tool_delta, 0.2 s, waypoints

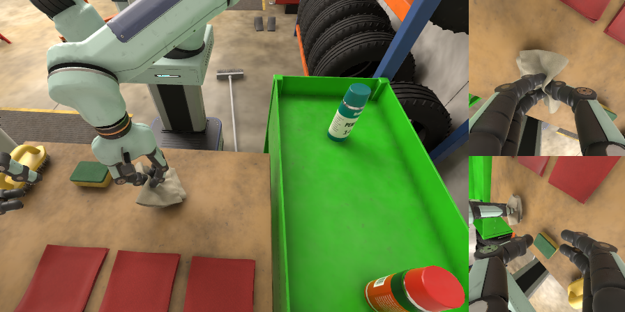R -453 403 225, 52 82 23, -75 57 -33, 51, tips 0 -37 177, 15 36 178, -15 36 178. L -223 470 286, -1 100 -1, -89 -1 -45, 0, tips 0 7 177, 15 -9 178, -15 -9 178. Camera 1345, -2 80 60, 100 2 0

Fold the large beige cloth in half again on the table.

R500500500500500500501t500500499i500500500m500500500 L501486472500500499500t500471483i500522489m500523489
